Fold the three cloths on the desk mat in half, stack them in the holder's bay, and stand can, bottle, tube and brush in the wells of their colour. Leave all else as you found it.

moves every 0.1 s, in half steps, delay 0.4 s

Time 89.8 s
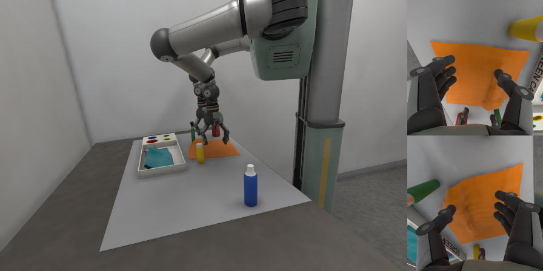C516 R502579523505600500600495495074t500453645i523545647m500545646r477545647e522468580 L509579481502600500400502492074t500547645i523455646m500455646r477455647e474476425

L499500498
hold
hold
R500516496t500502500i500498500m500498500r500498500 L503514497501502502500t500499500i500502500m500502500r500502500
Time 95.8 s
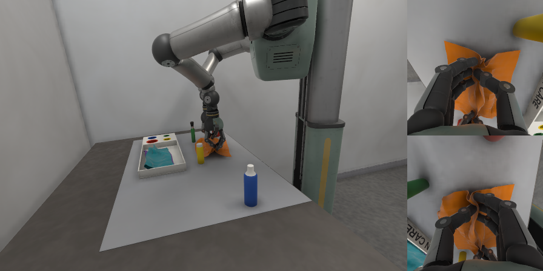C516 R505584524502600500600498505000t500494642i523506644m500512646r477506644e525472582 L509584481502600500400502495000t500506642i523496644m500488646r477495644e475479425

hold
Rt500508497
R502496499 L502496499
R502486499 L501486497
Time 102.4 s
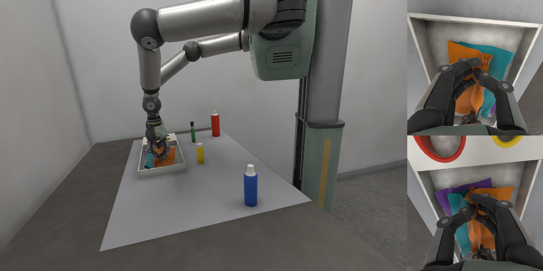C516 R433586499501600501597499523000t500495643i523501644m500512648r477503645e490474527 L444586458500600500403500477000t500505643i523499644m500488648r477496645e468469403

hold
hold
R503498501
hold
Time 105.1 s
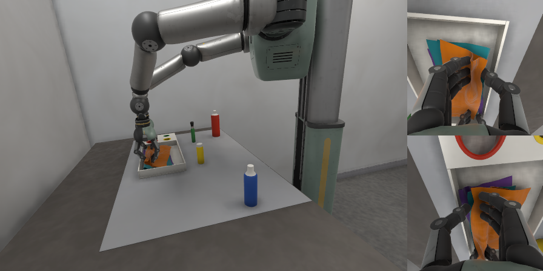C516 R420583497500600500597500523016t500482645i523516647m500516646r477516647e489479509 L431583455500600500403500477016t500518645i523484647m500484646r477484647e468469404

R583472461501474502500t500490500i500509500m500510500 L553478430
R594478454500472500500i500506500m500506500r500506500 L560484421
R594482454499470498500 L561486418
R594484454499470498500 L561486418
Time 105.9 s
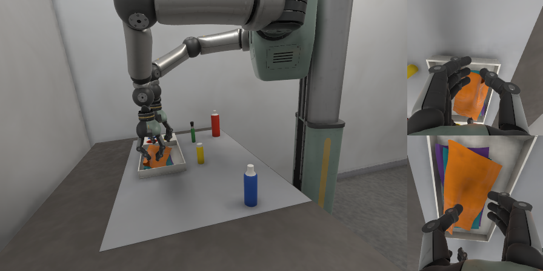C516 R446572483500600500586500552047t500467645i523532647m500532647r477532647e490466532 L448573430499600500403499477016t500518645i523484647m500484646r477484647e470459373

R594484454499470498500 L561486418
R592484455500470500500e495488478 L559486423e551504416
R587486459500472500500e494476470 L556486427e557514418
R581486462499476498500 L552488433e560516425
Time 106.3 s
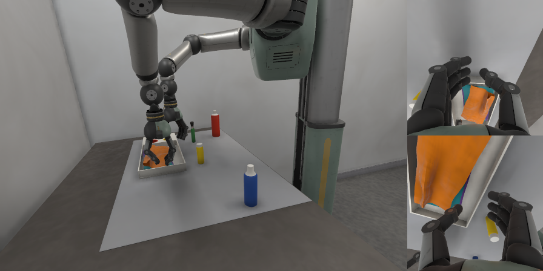C516 R467569473500600500573500569048t500466645i523532647m500532647r477532647e491463533 L460570413500600500403500477016t500518645i523484647m500484646r477484647e478459353

R562488472499482498500 L539490449e549506445
R542492482500486500500 L527492467e532502467
R523496493 L514496486e512498488
L506498498
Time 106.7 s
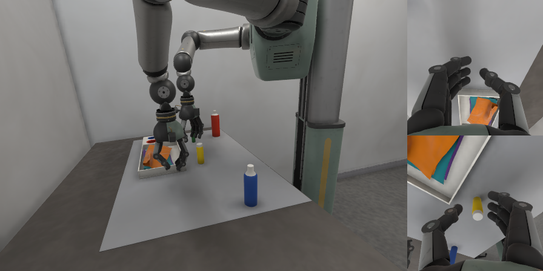C516 R485566463500600500557500582048t500466645i523532647m500532647r477532647e489459527 L472568396499600500403500477016t500518645i523484647m500484646r477484647e491461335

hold
hold
hold
hold
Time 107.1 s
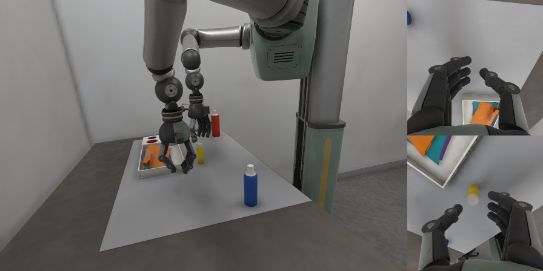C516 R491565461500600500551500586048t500466645i523532647m500532647r477532647e489459525 L476567391500600500403500477016t500518645i523484647m500484646r477484647e496460330

hold
L503498503
hold
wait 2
L492500518t500497500i500503500m500502500r500504500
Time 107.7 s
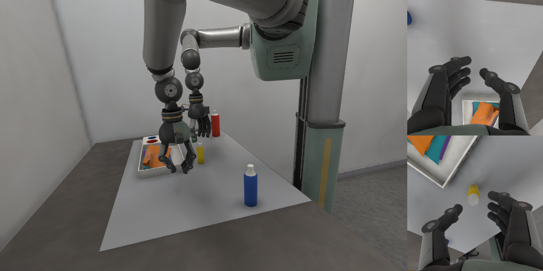C516 R491565461500600500551500586048t500466645i523532647m500532647r477532647e489459525 L476567392500600500403500477016t500518645i523484647m500484646r477484647e496460331

L481500536t500495500i500505500m500504500r500506500
L467502557i500505500m500504500
R502500504 L457504574t500495500i500505500m500504500r500506500
L451504585t500495500i500505500m500504500r500506500
L448504589t500495500i500505500m500504500r500506500
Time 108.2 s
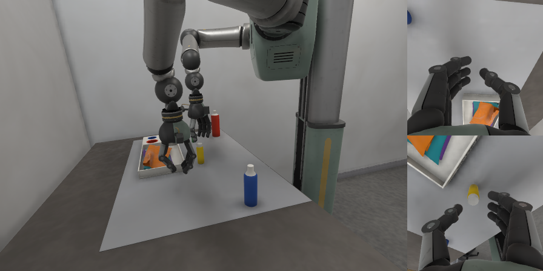C516 R491565460500600500552500586048t500466645i523532647m500532647r477532647e489459525 L475567394500600500403500477015t500517645i523485647m500484646r477486647e492460334

L446504590t500495500i500505500m500504500e449500591
L449504591t500495500i500504500m500505500
L449504591i500503500m500505500
L448506589t500499500i500501500m500501500
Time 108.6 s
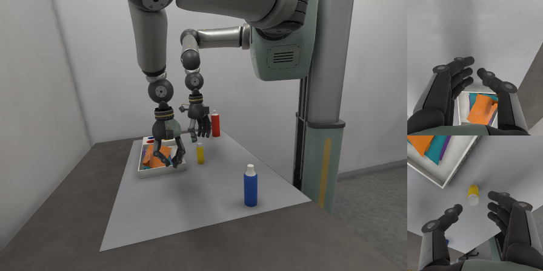C516 R491565461500600500552500586048t500466645i523532647m500532647r477532647e489459525 L465568410500600500403500477005t500511645i523491647m500489646r477492647e479461351

L446504590t500496498i500503499m500502499r500502499
L448504589t500496498
L448504589t500495498i500503499m500503499r500502499
L449508586t500497499i500501500m500502499
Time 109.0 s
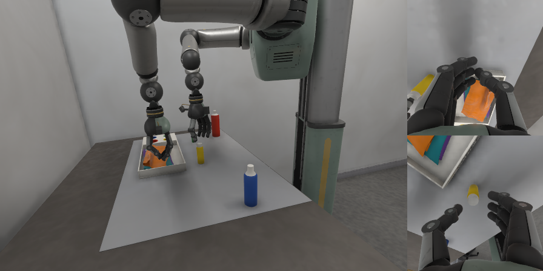C516 R491565461500600500551500586048t500466645i523532647m500532647r477532647e489459525 L453570430500600500403500477000t500508645i523495647m500492647r477496647e471463372

L457518574
L467530557
L482542529m500503499
L492546508
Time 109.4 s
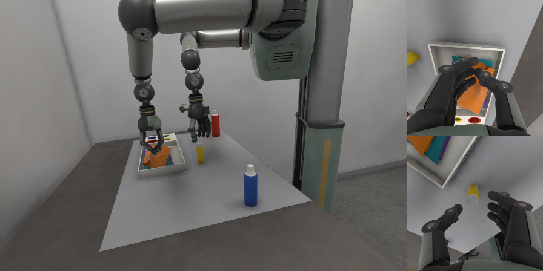C516 R491565461500600500552500586048t500466645i523532647m500532647r477532647e489459525 L441571449501600500403501477000t500506645i523498646m500492647r477497646e468466393

L497544497
L495538498r500502500
L497530497t500495498i500502499m500504498r500503499
L499524498t500492496i500503498m500506497r500505498
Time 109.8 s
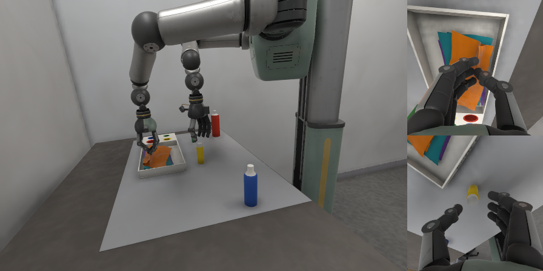C516 R491565461500600500552500586048t500466645i523532647m500532647r477532647e489459525 L434579459501600500403501477000t500506645i523497646m500492647r477498646e469473405

L507514501m500506498r500504499e502508510
L517504504e502498504
L517488504
L511470500
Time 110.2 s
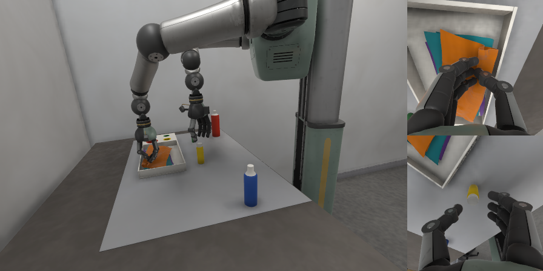C516 R491565461500600500551500586048t500466645i523532647m500532647r477532647e489459525 L433587459500600500403500477000t500506644i523498646m500492647r477499646e470478407

L506448500
L504434498
L502440499
L504456498
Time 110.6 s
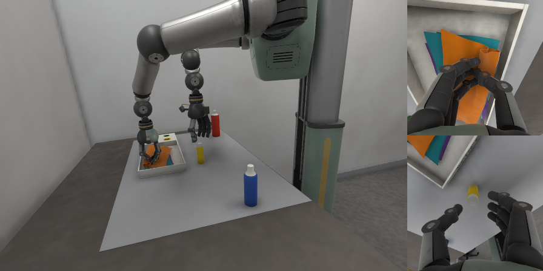C516 R491565461500600500552500586048t500466645i523532647m500532647r477532647e489459525 L435587460500600500403500477000t500504644i523500645m500491647r477503645e469475406

L504476500
Lt500495498m500506498r500497500
hold
hold
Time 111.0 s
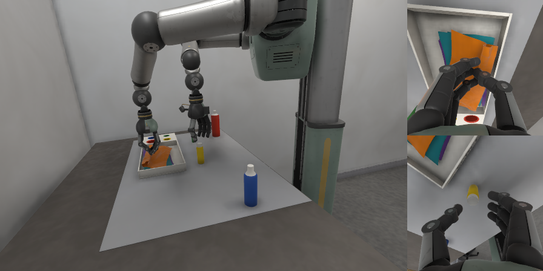C516 R491565461500600500552500586048t500466645i523532647m500532647r477532647e489459525 L435575459500600500403500477000t500504644i523500645m500491647r477503645e468468402

Lt500499500i500497501m500504499r500496501
Lt500500499m500503499r500497501
Lt500500499i500498501
Lt500499499
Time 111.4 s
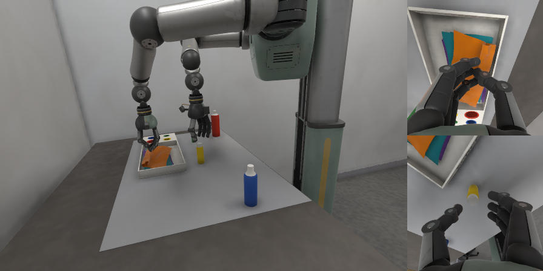C516 R491565461500600500552500586048t500466645i523532647m500532647r477532647e489459525 L436573459500600500403500477000t500504644i523500645m500491647r477501645e468468402

R501506497 L508498492t500501500i500498501m500501499r500498501
R500518496 L516496476t500508501i500489502m500494500r500489502
R500528496 L529494451t500518501i500481501m500487500r500481501
R500534496500498500500 L543492428t500520501i500482500m500484500r500482500
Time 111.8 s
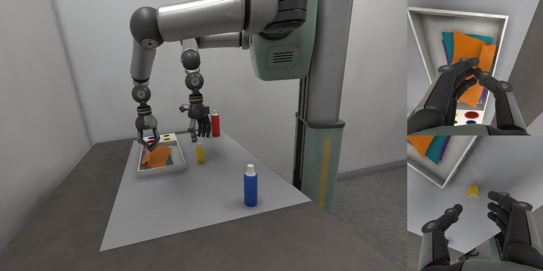C516 R491565461500600500552500586048t500466645i523532647m500532647r477532647e489459525 L436573459500600500403500477000t500506644i523498645m500491647r477498646e468468402

R501538497 L553490415i500485500r500485500
R502538499500500500500 L555488410t500509500i500491500r500491500e510484405
R502536499 L557490409e514482405
R503530501 L557490409
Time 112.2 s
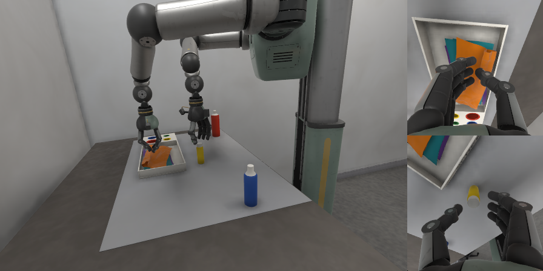C516 R491570460500600500551500586048t500466645i523532647m500532647r477532647e489463523 L440572452500600500403500477013t500515645i523487647m500484647r477487647e468466390

R503522501 L557490409
L557490409
R503500501 L556490407
L556488407
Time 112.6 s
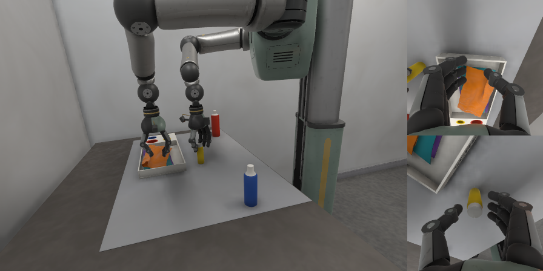C516 R491579460500600500551500586048t500466645i523532647m500532647r477532647e489469522 L452571432500600500403500477034t500527645i523475647m500475647r477475647e472463368

L556490411
L554492417e561494418
L546492429e557494433
L533492449e543500454
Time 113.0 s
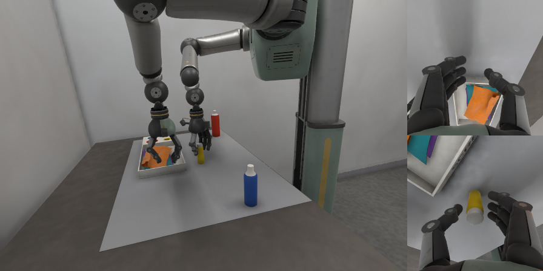C516 R491581460500600500551500586048t500466645i523532647m500532647r477532647e489470522 L464569412499600500403500477034t500527645i523475647m500475647r477475647e482461347

L519494473499500498500e523498477
L509498490
hold
hold
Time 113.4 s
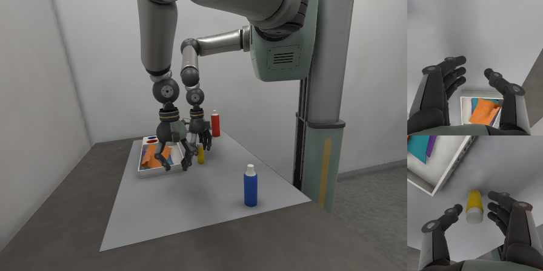C516 R491580460500600500551500586048t500466645i523532647m500532647r477532647e489470522 L475567394499600500403500477034t500527645i523475647m500475647r477475647e494461332

Rt500504500i500496500m500497500r500496500
Rt500507500i500493500m500493500r500493500
Rt500511500i500489500m500490500r500490500
Ri500493500
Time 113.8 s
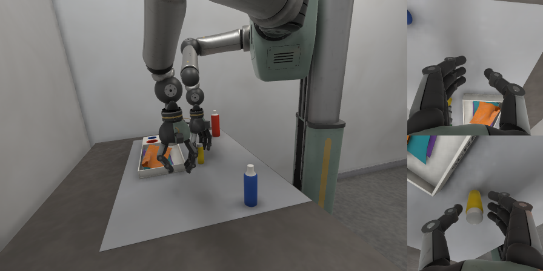C516 R491581460500600500551500586048t500466645i523532647m500532647r477532647e489470522 L476567392500600500403500477034t500527645i523475647m500475647r477475647e496460330

Rt500505499i500498500m500498500r500498500
Rt500501500i500499500m500499500r500499500
Rt500504500i500496500m500496500r500496500
Rt500502500i500498500m500499500r500499500
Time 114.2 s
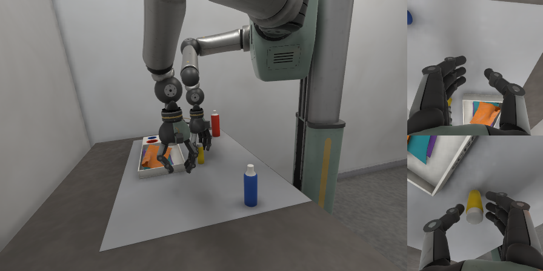C516 R491580460500600500551500586034t500473645i523525647m500525647r477525647e489470522 L476567392500600500403500477034t500527645i523475647m500475647r477475647e496460331

Rt500505498i500497499m500497499r500497499
Rt500506498i500498499m500497499
R503492501
R501478502t500506499i500498500m500494499r500498500
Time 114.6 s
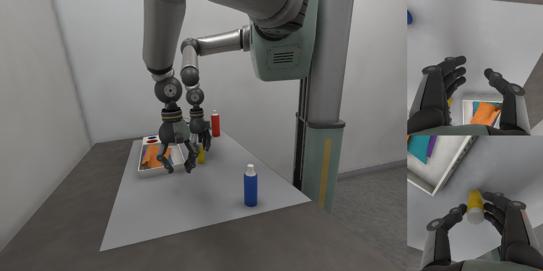C516 R491580460500600500551500586028t500477645i523521647m500523647r477521647e489470522 L476567392500600500403500477034t500527645i523475647m500475647r477475647e496460331

R501460502t500505499r500498500
R501444502
R503442503i500499500m500492498r500498500
R503456501
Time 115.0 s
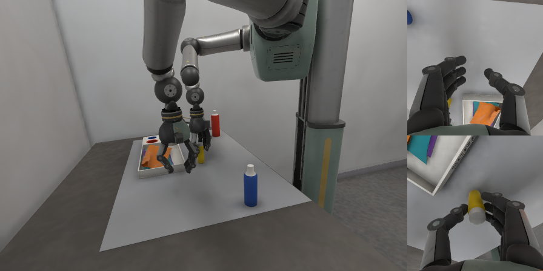C516 R491579460500600500551500586027t500479644i523519646m500524647r477520646e489468522 L476567392500600500403500477034t500527645i523475647m500475647r477475647e496460331

R503472501t500505499i500499500
R503488501
hold
hold
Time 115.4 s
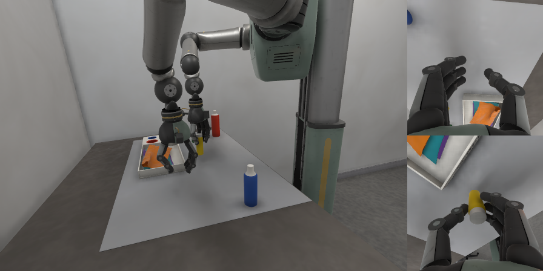C516 R491568460500600500551500586027t500479645i523518646m500524647r477518646e489461524 L476567392500600500403500477034t500527645i523475647m500475647r477475647e496460331

hold
R492498516
R480498534
R462500555
R451500570502500499500e513484551
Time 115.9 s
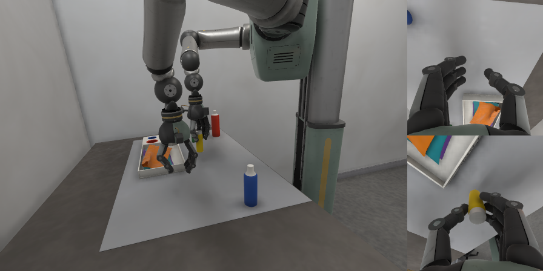C516 R491566460500600500551500586026t500480645i523517646m500524647r477517646e489460524 L476567392500600500403500477034t500527645i523475647m500475647r477475647e496460331

R445498581e517484556
R442498585502500499500e518486553
R442500585
R442500585502500499500
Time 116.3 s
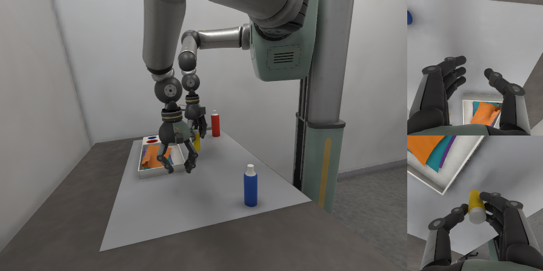C516 R484566468500600500551500586026t500480645i523517646m500524647r477517646e491458533 L476567392500600500403500477034t500527645i523475647m500475647r477475647e496460331

R441500587i500499500m500491498r500499500
R440498586502500499500
R440498586502500499500
R440498586502500499500
